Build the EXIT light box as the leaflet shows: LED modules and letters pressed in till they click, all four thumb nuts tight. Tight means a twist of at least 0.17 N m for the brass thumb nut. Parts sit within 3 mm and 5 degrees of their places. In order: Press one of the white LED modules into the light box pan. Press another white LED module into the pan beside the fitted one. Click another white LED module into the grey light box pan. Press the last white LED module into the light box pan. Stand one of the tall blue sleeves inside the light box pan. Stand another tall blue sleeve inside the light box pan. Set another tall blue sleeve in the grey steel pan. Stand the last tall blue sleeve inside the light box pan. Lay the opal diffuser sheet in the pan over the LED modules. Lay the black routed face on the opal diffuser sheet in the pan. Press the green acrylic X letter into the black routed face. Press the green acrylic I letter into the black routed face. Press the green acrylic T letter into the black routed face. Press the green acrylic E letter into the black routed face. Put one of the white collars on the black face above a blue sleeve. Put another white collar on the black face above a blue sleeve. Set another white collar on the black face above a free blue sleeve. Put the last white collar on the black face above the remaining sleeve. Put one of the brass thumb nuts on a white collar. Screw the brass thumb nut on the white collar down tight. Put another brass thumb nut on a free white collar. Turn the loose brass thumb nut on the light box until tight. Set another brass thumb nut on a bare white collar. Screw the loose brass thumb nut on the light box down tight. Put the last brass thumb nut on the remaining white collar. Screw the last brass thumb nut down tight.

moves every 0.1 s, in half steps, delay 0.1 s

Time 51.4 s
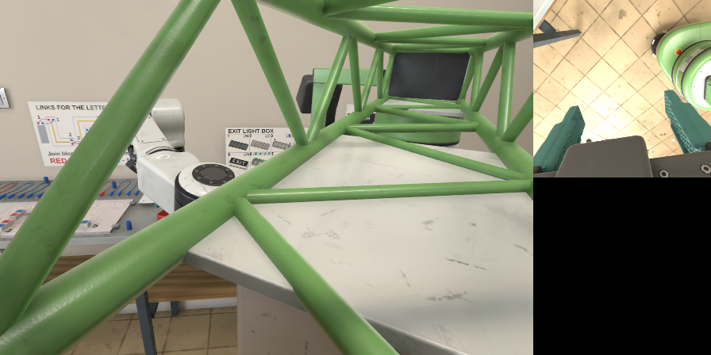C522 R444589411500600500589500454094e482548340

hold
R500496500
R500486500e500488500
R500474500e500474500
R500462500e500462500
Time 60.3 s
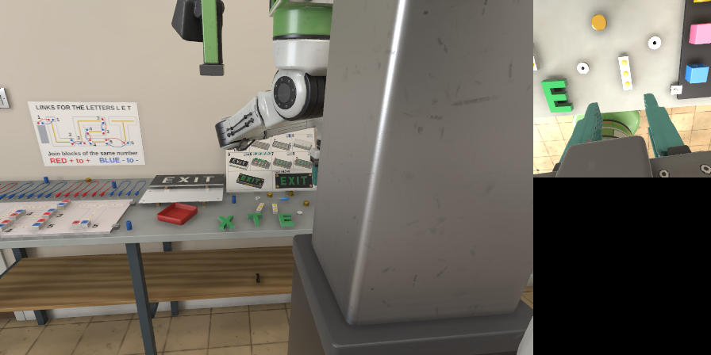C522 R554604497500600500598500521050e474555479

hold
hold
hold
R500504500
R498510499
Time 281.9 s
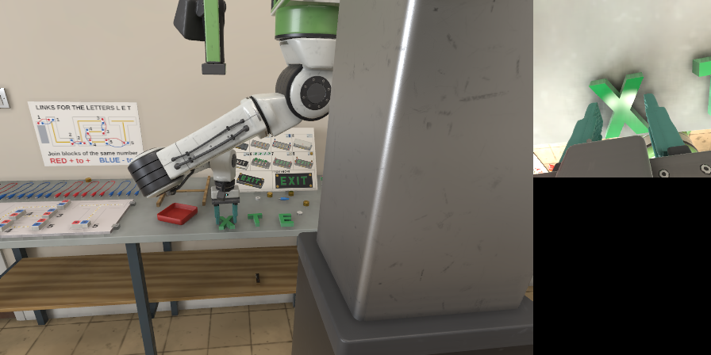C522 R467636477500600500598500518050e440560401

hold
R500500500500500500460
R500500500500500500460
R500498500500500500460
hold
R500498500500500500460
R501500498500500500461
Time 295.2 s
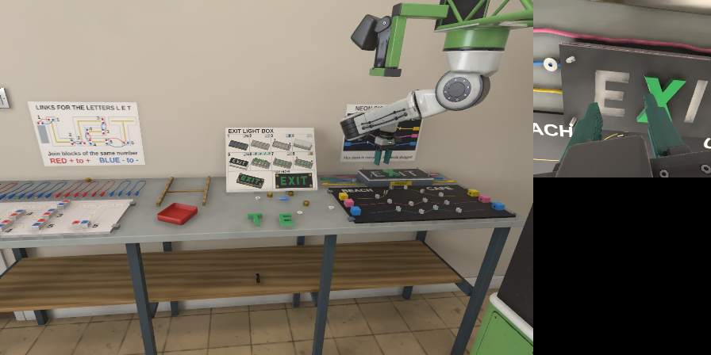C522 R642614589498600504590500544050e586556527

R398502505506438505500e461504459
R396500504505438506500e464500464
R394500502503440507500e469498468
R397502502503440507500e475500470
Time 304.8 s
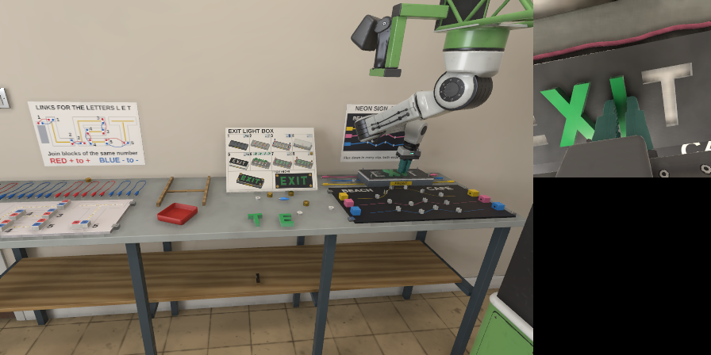C522 R673624590497598517599501511013e604559537

hold
hold
hold
R500494500
R500486500
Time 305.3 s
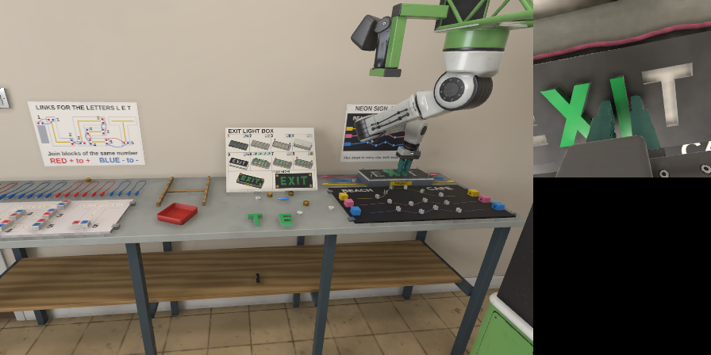C522 R673624590497598517599501511022e604559537

R497472498
R489458492
R473454486498500499528
R450464474
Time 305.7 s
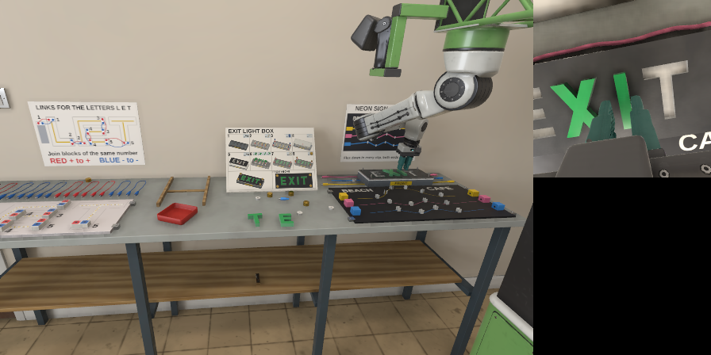C522 R672619589498598517599501511022e602557537

R429478461496498499500e433494463
R414490452494496501500e422496451
R406496449494496501500e419500438
R403500447496498499500e421504428
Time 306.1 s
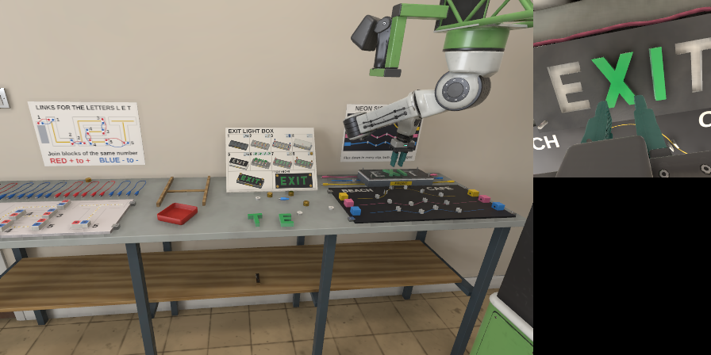C522 R658613582498599515599500512033e589556529

R401500446494498498500e425502423
R401500446493496500500e429498421
R402500448e436494419
R403500447494498501500e441492415
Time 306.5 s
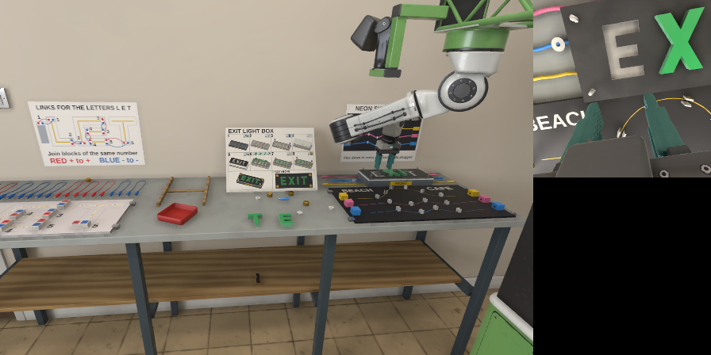C522 R637613570499599512599500514050e572556513

R403500447494496498500e446488411
R404500448494496498500
R403500450494498501500
R403500447494498501500
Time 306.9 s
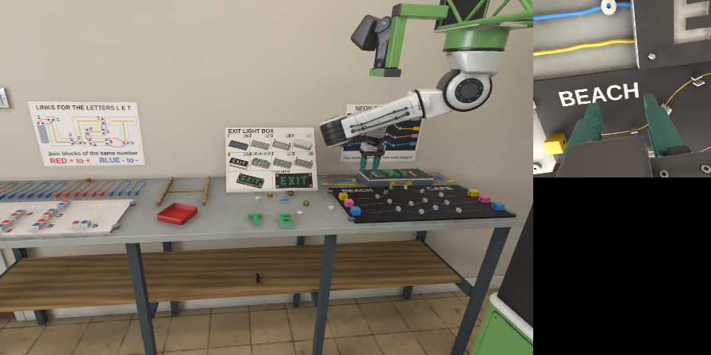C522 R616613559499600508599499516050e560554493

R403500447496496499500
R403500447494496498500e473476411
R404500448e478472418
R402500448496498499500
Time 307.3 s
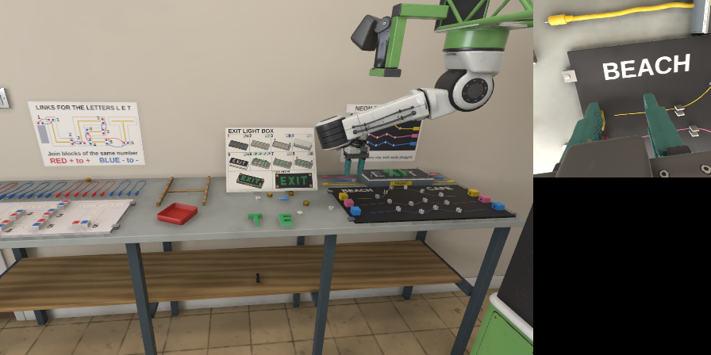C522 R596614547500600505598499518050e554551474

R406500449496496499500
R412498454496496499500
R425498460494498501500
R447500471
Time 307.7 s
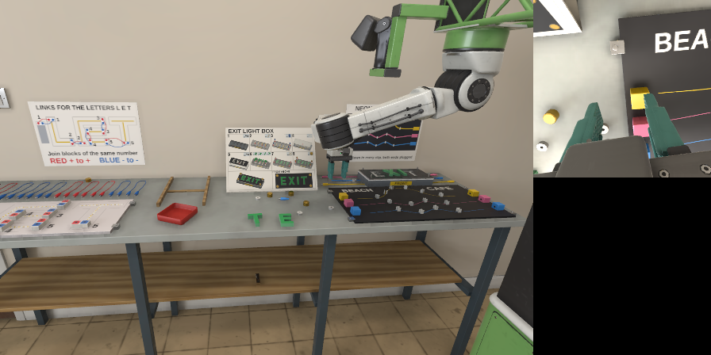C522 R576614537500600502598499521050e552547457

R470500483
R486500492
hold
hold
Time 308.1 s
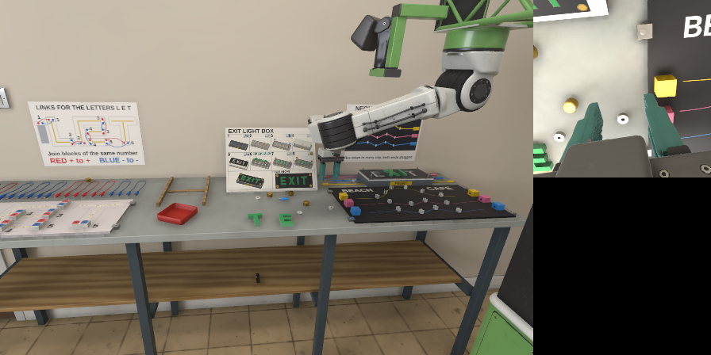C522 R568614532500600500598500521050e551545452

hold
B499502500
B497505500
B495510500
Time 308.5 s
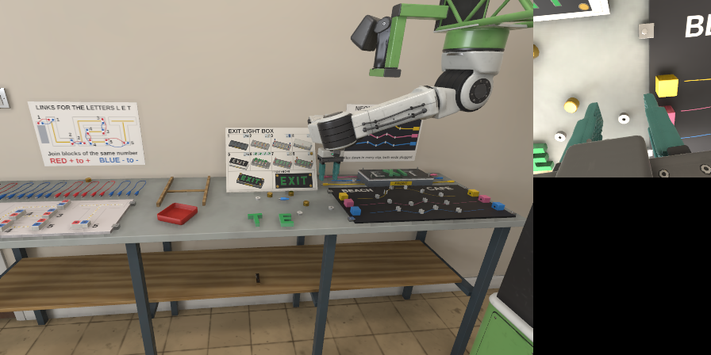C522 R567614532500600500598500521050e551545452

B493514500
B491518500
B489523500
B487526500
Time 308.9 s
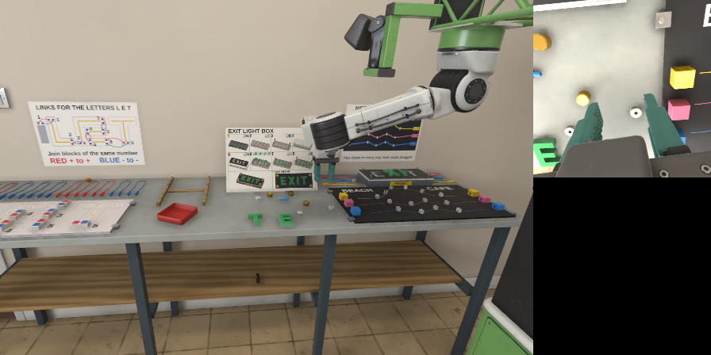C522 R560614528500600500598500521050e545545448

B485529500
B484533500
B482536500
B481537500
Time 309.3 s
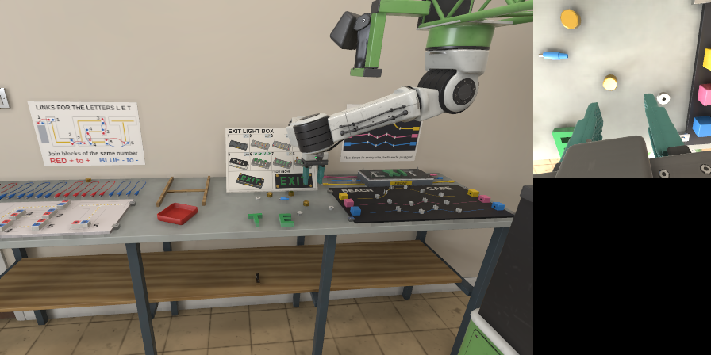C522 R547614519500600500598500521050e533545440

R501498498 B481538500
B480540500
B480541500
B480540500
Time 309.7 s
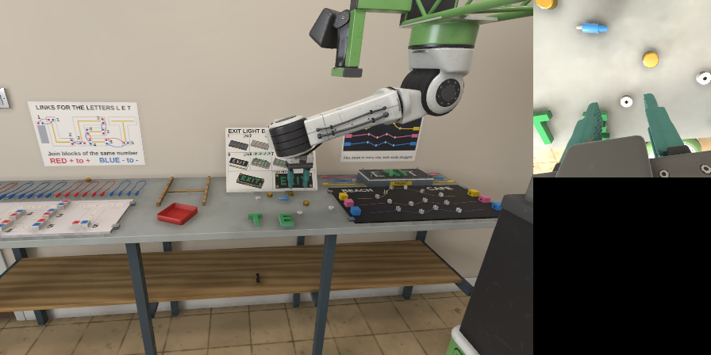C522 R531614509500600500598500521050e517545429

B480539500
B480539500
B481538500
B483535500
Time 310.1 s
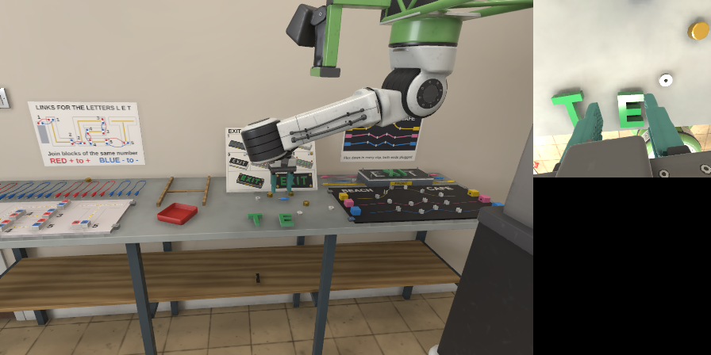C522 R514614498500600500598500521050e500545419

B484532500
B485530500
B486527500
B488523500
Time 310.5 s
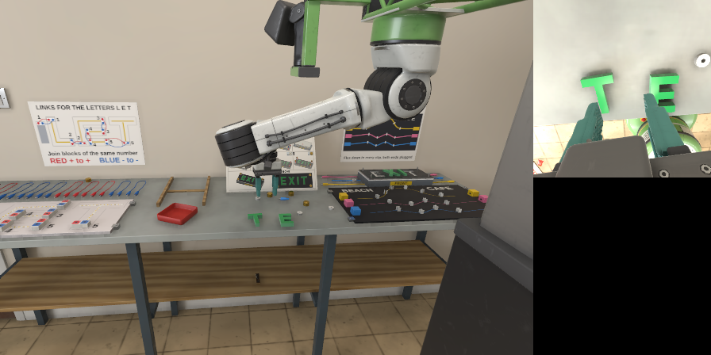C522 R502614490500600500598500521050e486545410

B491518500
B493514501
B495510501
B497506500
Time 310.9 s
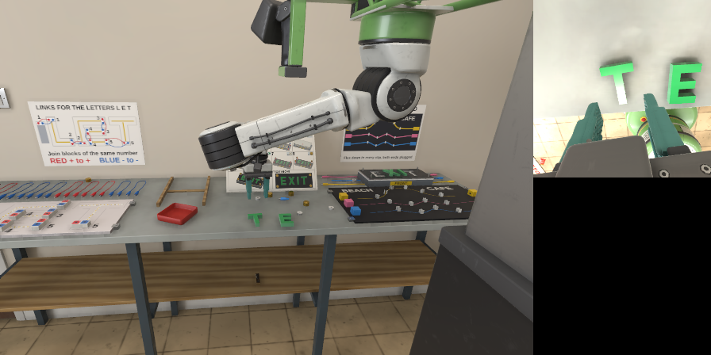C522 R494614484500600500598500521050e478545404

hold
hold
hold
R500508500500500500483
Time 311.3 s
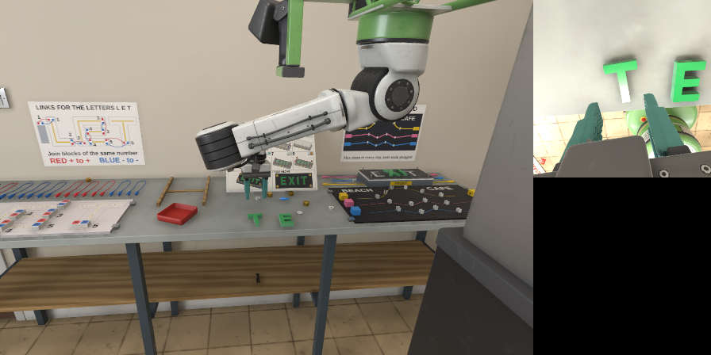C522 R493614484500600500598500521050e477545403

R500522500
R503540500500502500500
R503556500
R502562501
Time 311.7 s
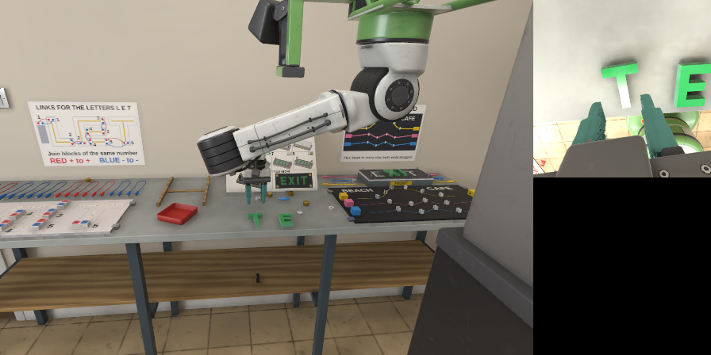C522 R493620484500600500598500520038e478548404

R502562501
R501554498500502500500
R501542498
R500526500
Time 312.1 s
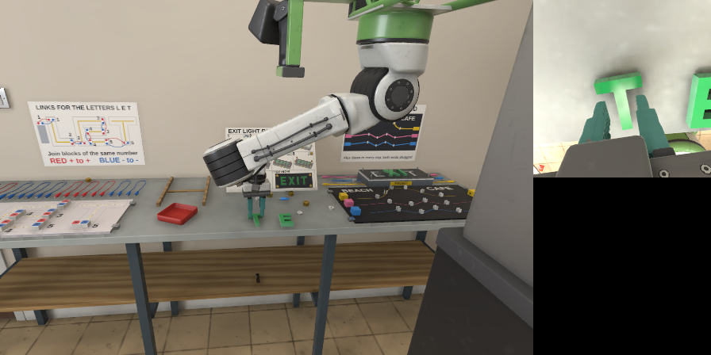C522 R493631484500600500598500520033e480555404

R502516501
R500508500
Re496494502
hold
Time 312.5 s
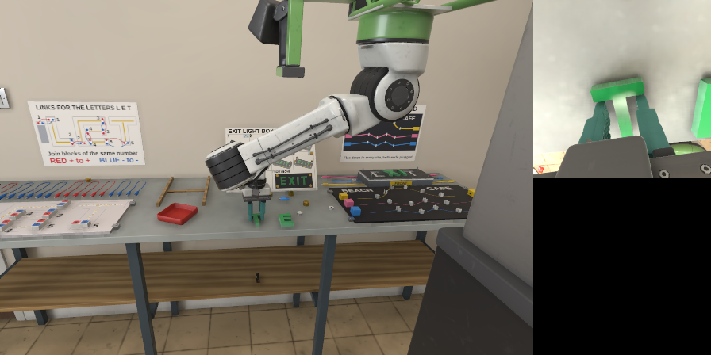C522 R493636484500600500598500519033e481557405

R500498500500500500467
hold
hold
hold
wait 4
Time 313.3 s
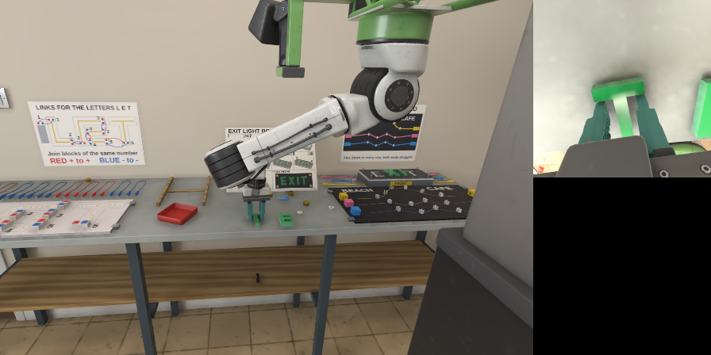C522 R493636484500600500598500519033e481556405

hold
hold
hold
hold
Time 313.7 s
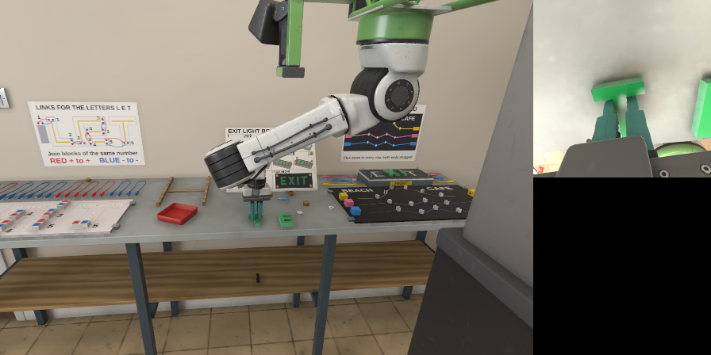C522 R493636484500600500598500519013e481556405

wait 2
R500488500
R500474500
R501452498
R503434500
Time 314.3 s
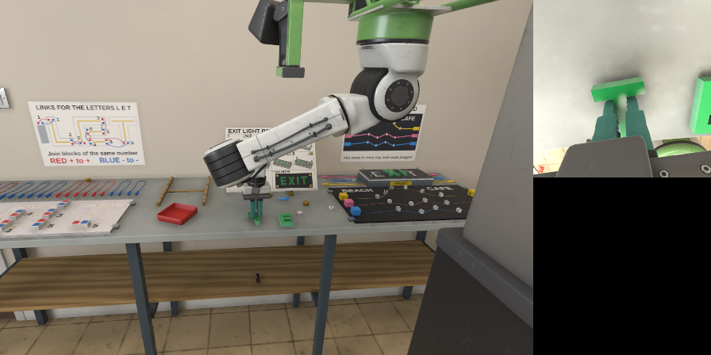C522 R493634484500600500598500519013e480555405

R503422502
R513424507
R531438518
R552458530e492484546
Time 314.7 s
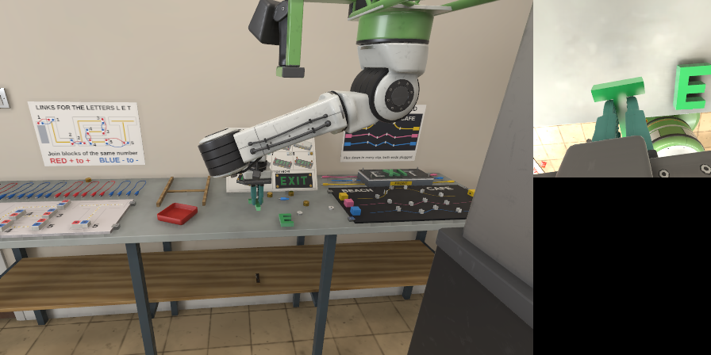C522 R494620484500600500598500519013e478548404

R574478541500502500500e497496565
R588492549e504510580
R594500554500502500500
R596500555500504500500
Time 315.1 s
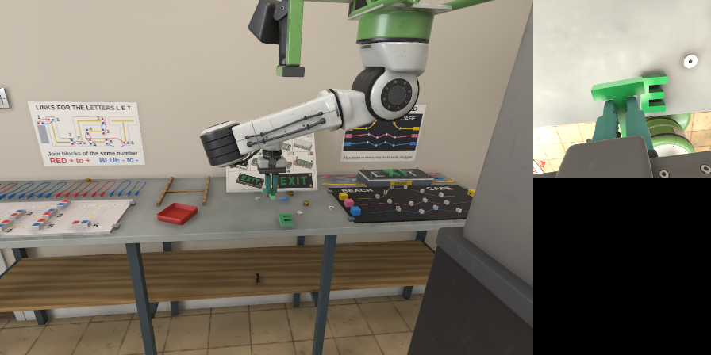C522 R509612493500600500598500518013e477547417

R596498555
R597500553
R597500553500502500500e536512597
R596500555e540508598
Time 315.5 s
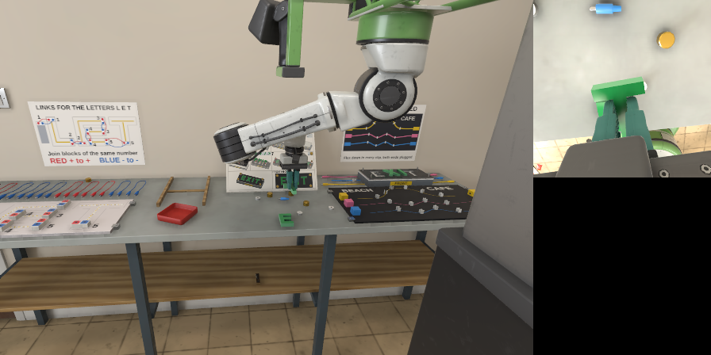C522 R530612505500600500599500517013e482552438

R596500555501502498500e547506596
R596500555501504498500
R596498555
R596500555
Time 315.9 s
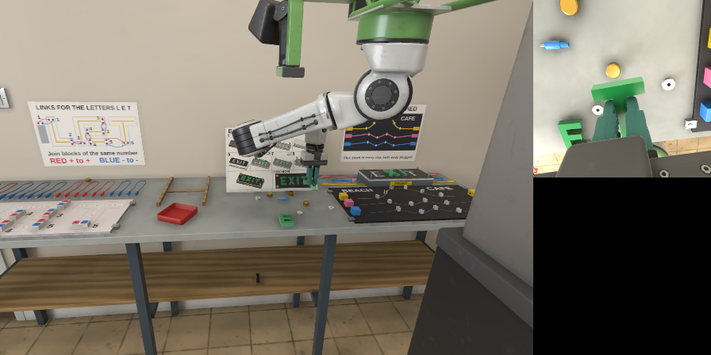C522 R550612517500600500599500515013e492553459

R597498553502502501500
R597498553e573492580
R596498555503502500500
R593498555501504498500
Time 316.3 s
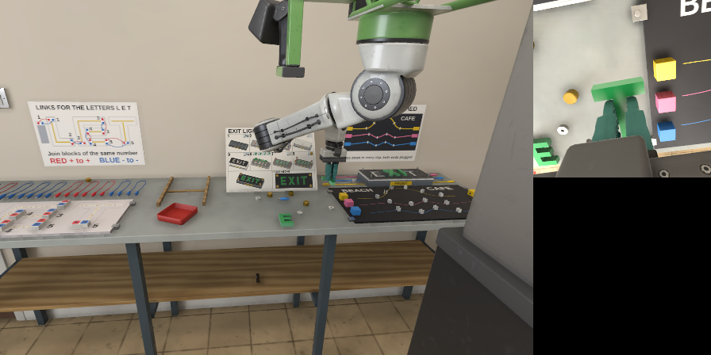C522 R568612527500600499599500514013e507554477

R588500549
R580500543
R558498532
R536498521503502500500
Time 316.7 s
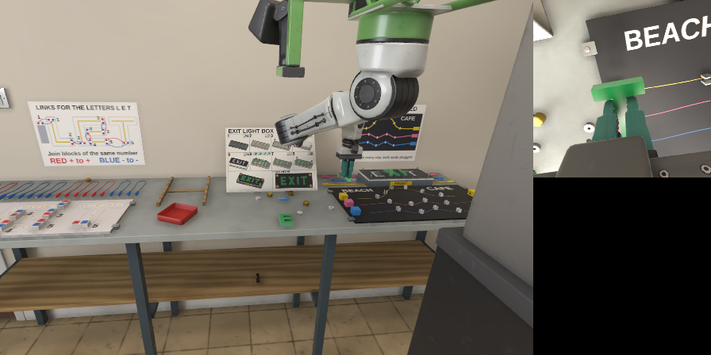C522 R590612539500600499599500512013e524553489

R516498512
Re504492505
hold
hold
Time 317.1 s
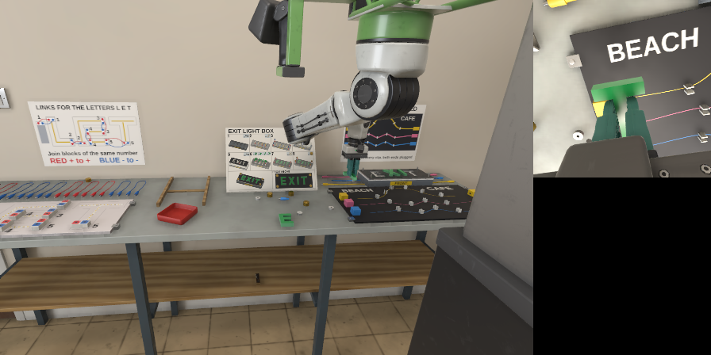C522 R595612542500600501599500511013e529552492

hold
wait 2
R498498499
hold
hold
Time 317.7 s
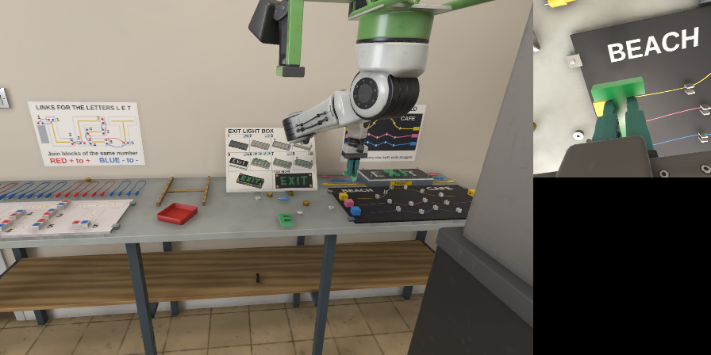C522 R595612542500600501599500511013e529551492

R500500500
hold
B501498500
B503492500
B507484500
B510475500
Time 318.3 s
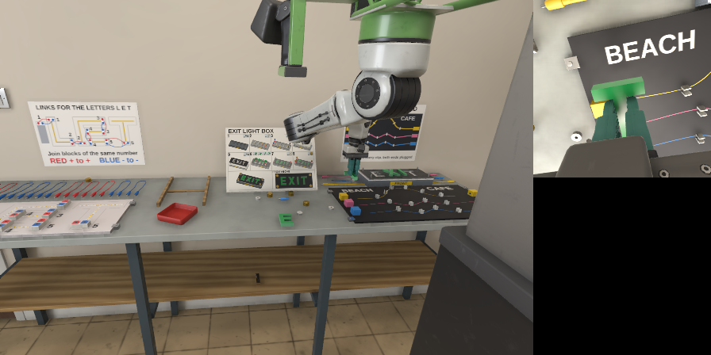C522 R597612544500600501599500511013e530551493

B513467500
B516461500
B519454500
B522448500
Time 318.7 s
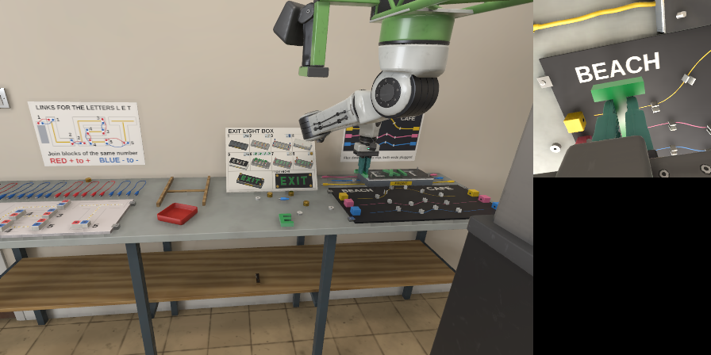C522 R610612550500600501599500511013e544551500

B523444500
B524440499
B525438499
B526438500
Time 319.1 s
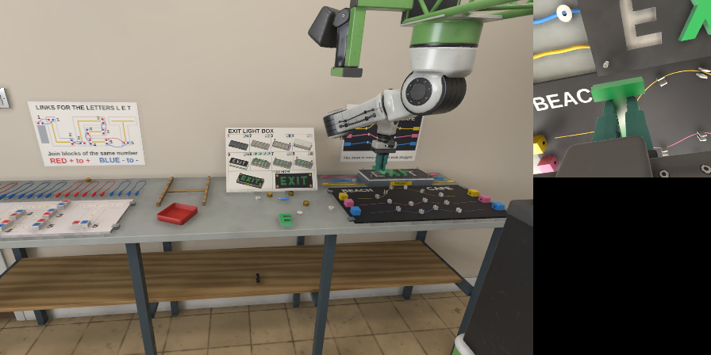C522 R637612565500600501599500511013e567551513

B526439500
B525441500
B523444500
B521448500
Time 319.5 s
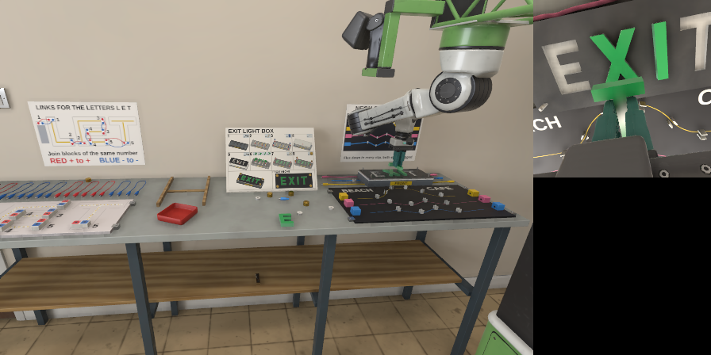C522 R662612579500600501599500511013e593551528

B519453500
B516460499
B513468499
B510476500
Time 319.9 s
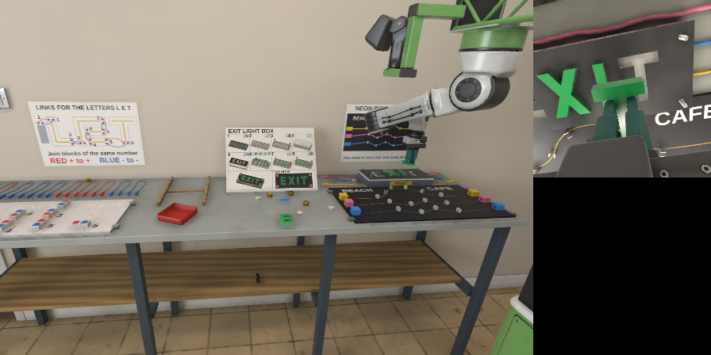C522 R681612589500600501599500510013e613551538

B507484500
B503492500
hold
hold
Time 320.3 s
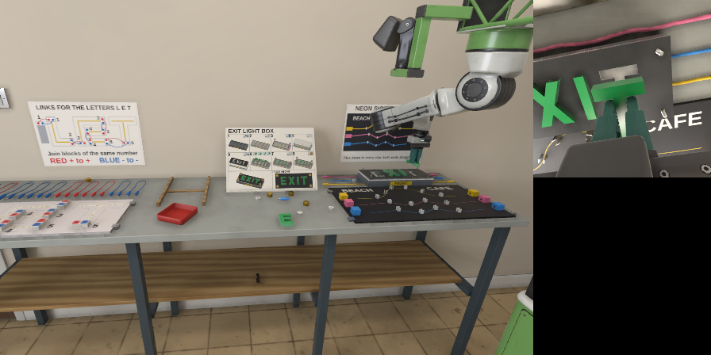C522 R687612592500600501599500511013e621551542

hold
hold
hold
R500506500
R500514500
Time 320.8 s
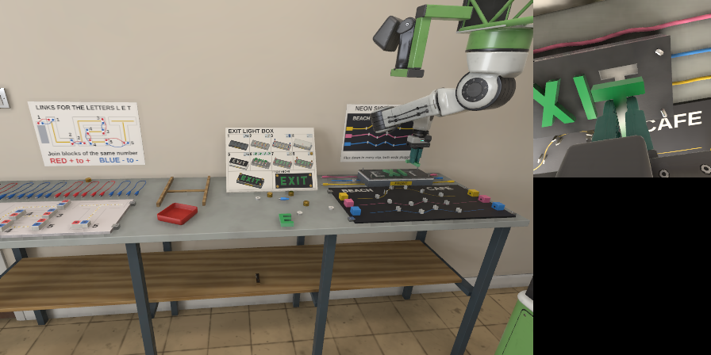C522 R687612592500600501599500511013e621551542

R500526500
R500532500
R500528500
R498518499
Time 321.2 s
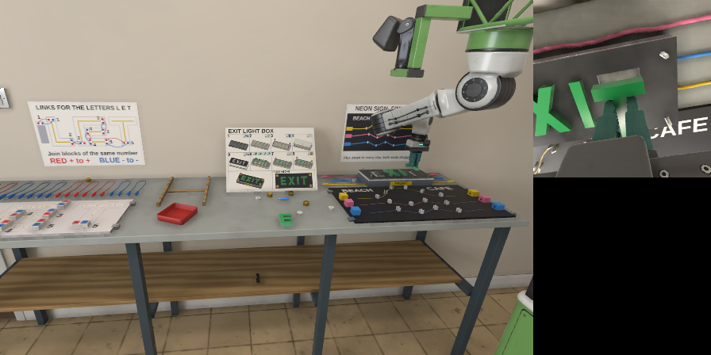C522 R687618592500600500599500511013e621554541

R500510500
hold
hold
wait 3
R503498500
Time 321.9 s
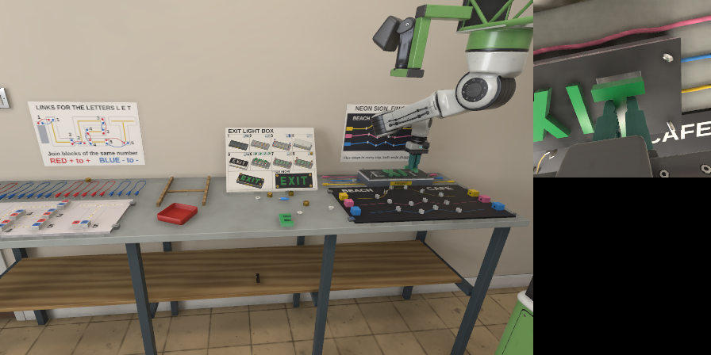C522 R687620592500600501599500511013e622555541

hold
hold
hold
R500506500
R500512500
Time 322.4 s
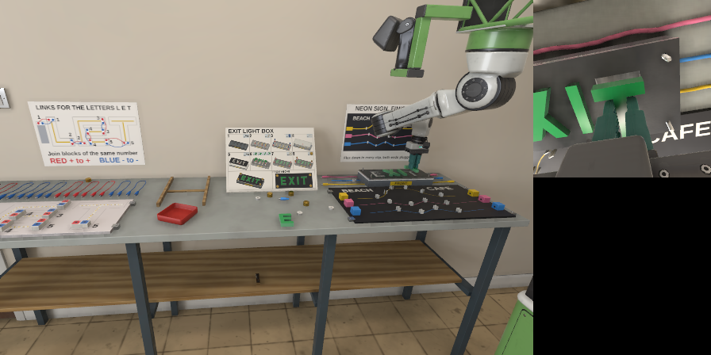C522 R687620592500600501599500511013e622555541

R500516500
R499518502
R499518502
R500514500
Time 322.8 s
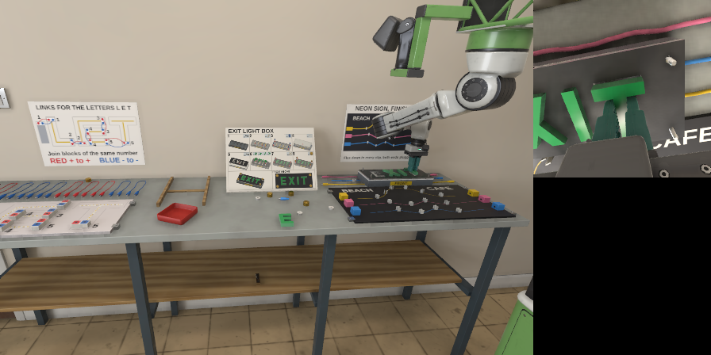C522 R687624593500600500599500511013e623557540

R500514500
R500516500
R500520500
R500522500
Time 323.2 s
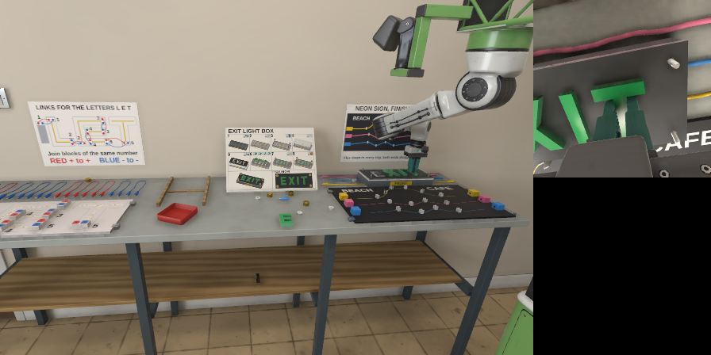C522 R687625593500600500599500511013e623558540

R500520500500500500500
hold
R500512500
R500504500e499496502
R500502500
hold
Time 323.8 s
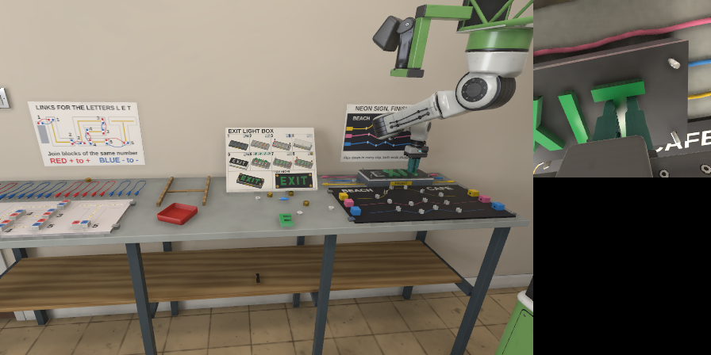C522 R687625593500600500599500511013e623557540

hold
R500500500
hold
hold
hold
R500500500500500500510
R500500500500500500509
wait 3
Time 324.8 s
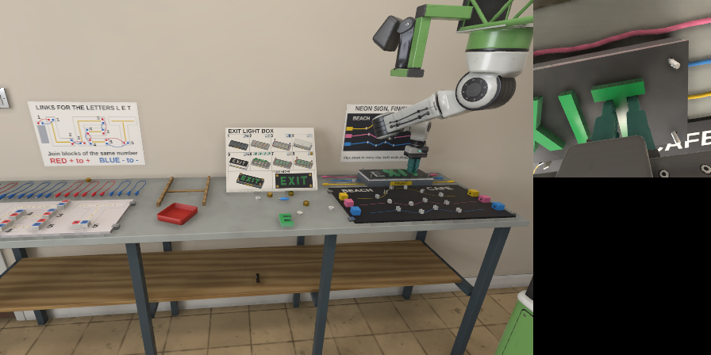C522 R687625593500600500599500511020e623557540

hold
R500496500
R501486498
R500472497
R492458494
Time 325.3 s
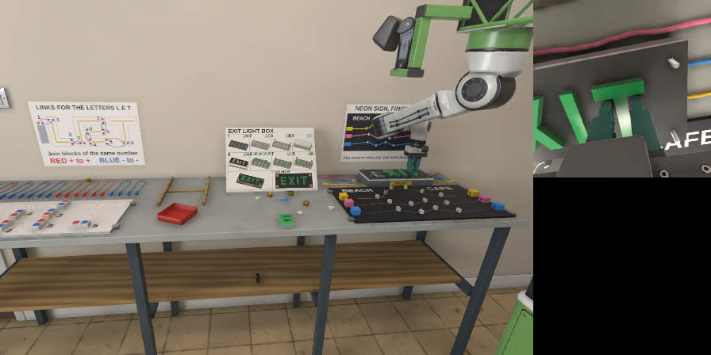C522 R687624593500600500599500511022e623557540

R478452486500500500537
R456458473
R435474460e433494466
R418488450499498502500e421498452
